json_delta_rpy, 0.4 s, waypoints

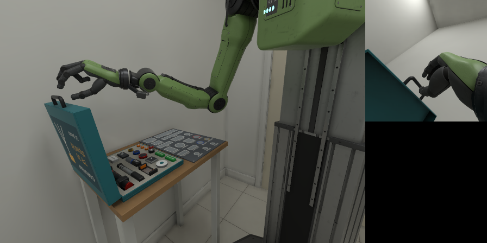R 614 -243 1136, 86 -17 -49, 51 24 82, 26, tips 15 26 125, 23 67 125, 6 68 125, -10 41 66. Base. Camera 497 310 1159, -35 -90 -27, -92 38 -6

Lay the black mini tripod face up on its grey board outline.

{"arm": {"position": {"x": 0.2, "y": -0.6, "z": 95.7}, "rotation": {"roll": 0.0, "pitch": -0.1, "yaw": -0.2}, "thumb": {"thumb_x": -0.3, "thumb_y": 0.3, "thumb_z": -0.5}, "index": {"index_x": 0.0, "index_y": 0.1, "index_z": 0.0}, "middle": {"middle_x": 0.0, "middle_y": 0.1, "middle_z": 0.0}, "ring": {"ring_x": 0.0, "ring_y": 0.1, "ring_z": 0.0}}}
